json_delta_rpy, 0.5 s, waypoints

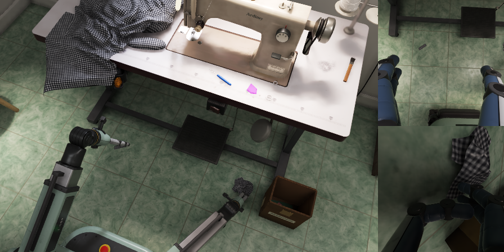R 707 -434 4, 50 -18 -85, 80 -29 53, 0, tips 0 28 105, 12 35 146, -12 35 147. L 589 170 522, 47 0 -88, -1 -100 0, 126, tips 0 75 145, 12 -74 147, -12 -74 147. Camera 147 -354 1716, 45 18 -87, 38 -93 0

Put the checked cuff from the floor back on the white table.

{"right": {"position": {"x": 0.1, "y": 0.0, "z": -2.0}, "thumb": {"thumb_x": 0.0, "thumb_y": -0.6, "thumb_z": 0.6}, "index": {"index_x": 0.0, "index_y": -0.4, "index_z": 0.0}, "middle": {"middle_x": 0.0, "middle_y": -0.6, "middle_z": -0.1}}}
